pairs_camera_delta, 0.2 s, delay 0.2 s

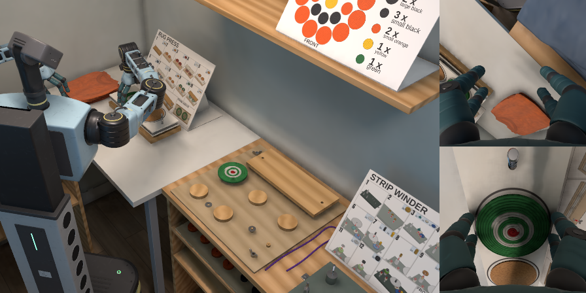R -373 -215 2150, -1 78 63, 78 -39 49, 109, tips 18 -63 132, 19 62 131, -19 65 131, -19 -66 131. L -668 -214 2010, 30 76 58, -93 11 34, 77, tips 19 47 131, 19 -47 131, -19 -47 131, -19 47 131. Base. Camera 1257, 1 -78 -63

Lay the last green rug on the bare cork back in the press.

R: position x=+0 y=-3 z=-2 grip=+3 thumb thumb_x=+0 thumb_y=-3 thumb_z=+0 index index_x=+0 index_y=+3 index_z=+0 middle middle_x=+0 middle_y=+1 middle_z=+0 ring ring_x=+0 ring_y=+0 ring_z=+0 | L: position x=+0 y=+0 z=+0 rotation rx=+0.0 ry=+0.0 rz=+0.1 grip=-1 thumb thumb_x=+0 thumb_y=+1 thumb_z=+0 index index_x=+0 index_y=+0 index_z=+0 middle middle_x=+0 middle_y=+0 middle_z=+0 ring ring_x=+0 ring_y=+0 ring_z=+0 | base forward=+0 left=+0 turn_left=+0.0
